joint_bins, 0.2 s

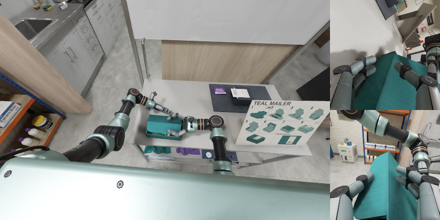R joints -4 -2 94 76 -90 -10, 395 1 149, 0 98 -21, 99 3 17, 44, tips 0 -31 145, 12 30 146, -12 31 147. L joints 30 0 46 64 -91 43, 523 25 79, -13 -90 -42, -55 -28 78, 36, tips 0 27 145, 12 -26 146, -12 -26 146. Torso joints 821. Base. Head 4 58. Camera 122 6 748, 52 4 -85, 8 -100 0

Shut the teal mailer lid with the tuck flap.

128 128 128 128 128 126 89 128 128 128 128 128 128 128 128 128 127 128 129 128 128 128 71 128 128 128 128 128 128 128 128 128 128 128 128 128 128 128
